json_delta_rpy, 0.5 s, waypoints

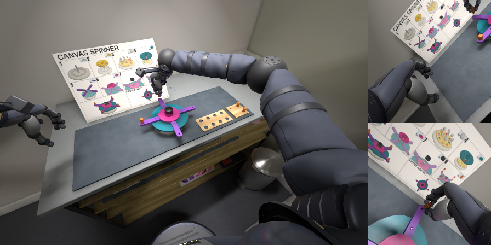R 703 -89 959, 1 0 -100, 97 24 0, 6, tips 15 38 124, 24 58 125, 6 58 125, -10 42 56, -22 42 51. L 489 261 1035, 0 0 -100, -99 12 0, 49, tips 15 -15 125, 24 -79 125, 7 -79 126, -10 -41 66, -21 -39 59. Base. Camera 125 -25 1360, 64 -22 -74, -32 -95 0

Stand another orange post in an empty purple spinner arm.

{"right": {"position": {"x": -1.2, "y": -1.5, "z": -17.5}, "rotation": {"roll": 0.1, "pitch": -0.2, "yaw": -0.1}, "grip": 0.00, "thumb": {"thumb_x": 2.0, "thumb_y": 18.0, "thumb_z": -6.8}, "index": {"index_x": -2.0, "index_y": -7.5, "index_z": -2.9}, "middle": {"middle_x": -0.2, "middle_y": -8.5, "middle_z": -3.7}, "ring": {"ring_x": -0.2, "ring_y": 0.3, "ring_z": -0.3}, "little": {"little_x": 0.7, "little_y": -0.8, "little_z": 0.7}}, "left": {"position": {"x": 0.0, "y": -0.4, "z": 0.3}, "rotation": {"roll": 0.2, "pitch": 0.2, "yaw": -0.5}, "thumb": {"thumb_x": 0.1, "thumb_y": -0.3, "thumb_z": 0.0}, "index": {"index_x": 0.0, "index_y": 0.6, "index_z": 0.0}, "ring": {"ring_x": 0.0, "ring_y": 0.0, "ring_z": -0.4}, "little": {"little_x": -0.4, "little_y": -0.7, "little_z": -0.8}}, "base": {"forward": -0.5, "left": 0.0, "turn_left": 0.0}}
